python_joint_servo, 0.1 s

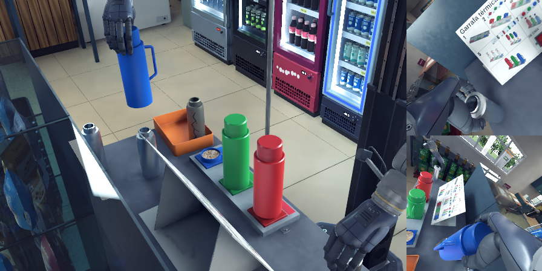R joints 34 93 -77 32 115 -84 -65, 656 -277 425, 0 0 -100, 45 89 0, 69, tips 16 5 124, 22 89 125, 4 89 125, -13 81 122, -27 84 109. L joints 91 35 -78 88 44 -59 -16, 469 407 154, 0 0 -100, -100 4 0, 58, tips 14 -9 124, 21 -83 125, 4 -81 125, -12 -76 122, -28 -88 109. Torso joints 797. Base. Camera 955 801 844, -35 -75 -55, -89 45 -6
right.servo_j([0.589, 1.631, -1.346, 0.551, 1.999, -1.461, -1.134])
right.gripper.move(0.069)
right.move_thumb(0.016, 0.005, 0.124)
right.move_index(0.022, 0.089, 0.125)
right.move_middle(0.004, 0.089, 0.125)
right.move_ring(-0.013, 0.081, 0.122)
right.move_little(-0.027, 0.084, 0.109)
left.servo_j([1.581, 0.614, -1.368, 1.535, 0.771, -1.027, -0.275])
left.gripper.move(0.058)
left.move_thumb(0.014, -0.009, 0.124)
left.move_index(0.021, -0.083, 0.125)
left.move_middle(0.004, -0.081, 0.125)
left.move_ring(-0.012, -0.076, 0.122)
left.move_little(-0.028, -0.088, 0.109)
torso.move(0.797)
base.move(0.000, 0.000, 0.000)

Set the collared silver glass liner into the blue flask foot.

right.servo_j([0.588, 1.632, -1.346, 0.551, 1.999, -1.461, -1.134])
right.gripper.move(0.054)
right.move_thumb(0.017, 0.031, 0.121)
right.move_index(0.021, 0.073, 0.125)
right.move_middle(0.004, 0.081, 0.125)
left.servo_j([1.582, 0.597, -1.374, 1.504, 0.765, -0.997, -0.297])
left.gripper.move(0.038)
left.move_thumb(0.015, -0.016, 0.124)
left.move_index(0.021, -0.077, 0.125)
left.move_middle(0.004, -0.076, 0.125)
left.move_ring(-0.012, -0.071, 0.122)
left.move_little(-0.028, -0.084, 0.109)
